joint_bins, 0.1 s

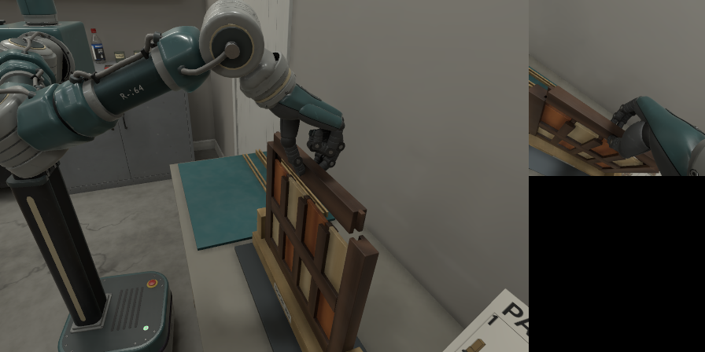R joints 72 73 -44 68 84 -74 -18, 578 -538 340, 8 -2 -100, 99 13 7, 15, tips 15 33 124, 24 63 125, 7 63 125, -10 42 56, -22 42 51. Torso joints 745. Base. Camera 425 -944 571, 17 85 -51, 98 -19 1

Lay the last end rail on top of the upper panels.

125 129 128 129 130 131 128 0 128 128 128 128 128 128 128 128 128 128 128 128 128 128 128 128 128 128 128
